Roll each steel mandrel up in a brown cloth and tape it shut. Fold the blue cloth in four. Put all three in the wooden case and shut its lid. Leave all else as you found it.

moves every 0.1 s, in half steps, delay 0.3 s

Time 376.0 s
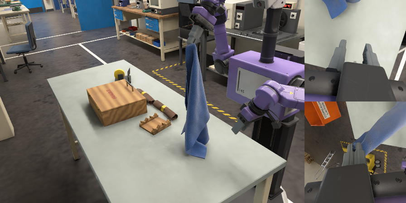C529 R534570485449579466570561538004e581562578 L579656456466590529582513555037e676614411

hold
hold
R500500500
hold
hold
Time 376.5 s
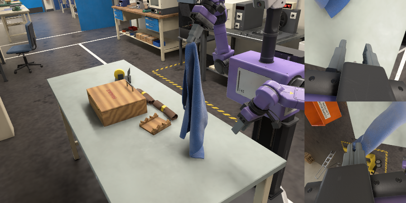C529 R534570485449579465570561537004e581562578 L579656456466590529582513555037e676614411

hold
hold
hold
hold
hold
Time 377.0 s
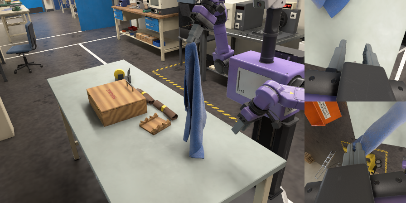C529 R534570485449579465570561537004e581562578 L579656456466590529582513555037e676614411

hold
hold
hold
hold
hold
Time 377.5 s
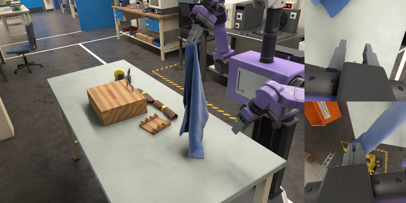C529 R534570485449579465570561537004e581562578 L579656456466590529582513555037e676614411

hold
hold
hold
hold
hold
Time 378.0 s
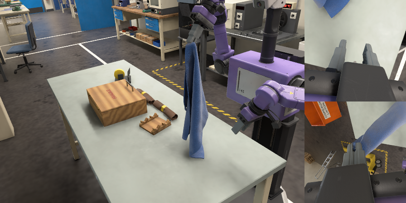C529 R534570485449579465570561537004e581562578 L579656456466590529582513555037e676614411

hold
hold
hold
hold
hold
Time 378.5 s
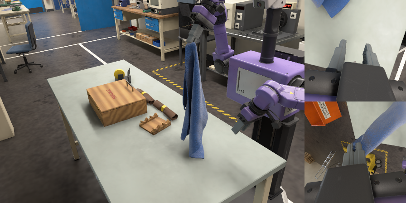C529 R534570485449579465570561537004e581562578 L579656456466590529582513555037e676614411

hold
hold
hold
hold
hold
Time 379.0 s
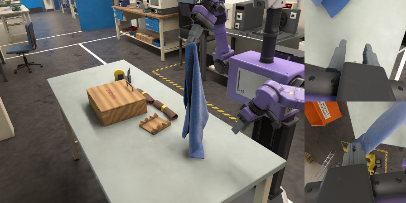C529 R534570485449579465570561537004e581562578 L579656456466590529582513555037e676614411

hold
hold
hold
hold
hold
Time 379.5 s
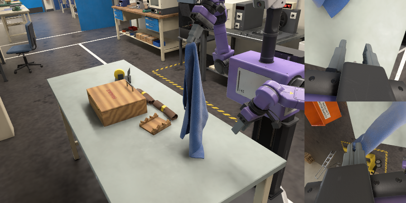C529 R534570485449579465570561537004e581562578 L579656456466590529582513555037e676614411

hold
hold
hold
hold
hold
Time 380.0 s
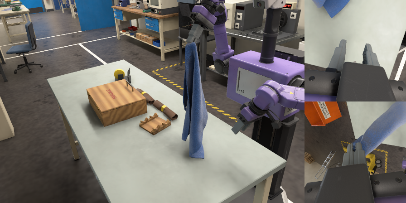C529 R534570485449579465570561537004e581562578 L579656456466590529582513555037e676614411

hold
hold
hold
hold
hold
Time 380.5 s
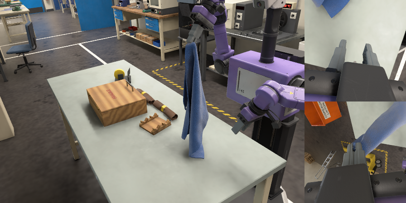C529 R534570485449579465570561537004e581562578 L579656456466590529582513555037e676614411

hold
hold
hold
R499500502 L491508498497500497500
R496502507498498501500 L478518496494500493497
R491506513500496500500 L460534493490502486500e435474498
